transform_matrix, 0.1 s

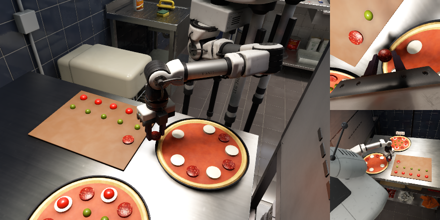R 665 207 59, 1 0 -100, -99 16 -1, 38. Base. Camera 1020 640 614, -52 -58 -63, -76 64 4
matrix: -0.155 -0.988 0.009 0.665 -0.988 0.155 0.004 0.207 -0.005 -0.008 -1.000 0.059; gripper: 0.038
base: 0.000 0.000 0.000

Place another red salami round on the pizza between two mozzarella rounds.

matrix: -0.154 -0.988 0.005 0.641 -0.988 0.154 0.006 0.244 -0.007 -0.004 -1.000 0.052
